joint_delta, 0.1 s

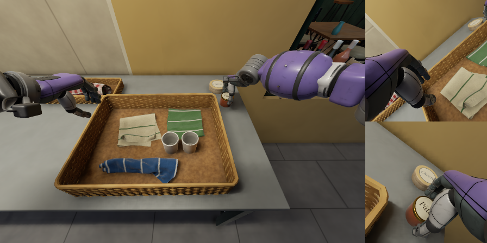R joints 116 35 -105 69 63 -42 50, 702 -209 50, 4 0 -100, 100 0 4, 73, tips 15 3 124, 21 91 125, 4 91 125, -13 92 122. L joints 100 87 -68 136 56 -53 48, 473 261 193, 24 -5 -97, -95 20 -24, 34, tips 15 -23 124, 21 -71 126, 4 -71 126, -12 -72 122. Torso joints 388. Base. Head 0 49. Camera 178 0 464, 66 0 -75, 0 -100 0

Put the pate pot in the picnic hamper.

R488496501492492509503501t500499500i500501500m500500500r500500500 Lt500499501i500500500m500500500
